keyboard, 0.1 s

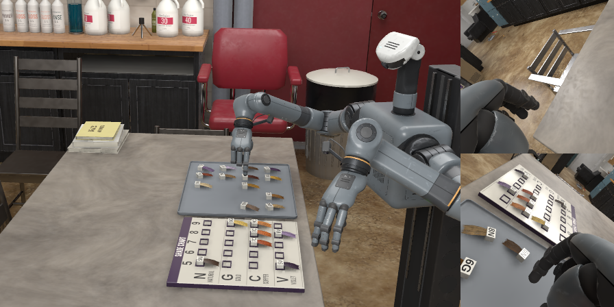R 65 781 1994, -1 100 -5, -18 -5 -98, 22, tips 17 19 123, 26 73 125, 6 43 74, -13 40 67. L 237 630 1242, 0 100 0, 54 0 84, 96, tips 17 13 122, 29 -106 123, 6 -107 125, -18 -107 121. Base. Camera 1633, 1 34 94, 100 -2 0

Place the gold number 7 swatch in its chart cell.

R> f3 w10
